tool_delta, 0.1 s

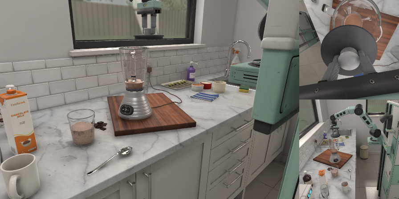R -3 -7 965, 1 100 0, -66 0 75, 44. Camera 422, 0 31 95, 100 0 0

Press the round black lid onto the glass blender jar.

R546525504500500494490
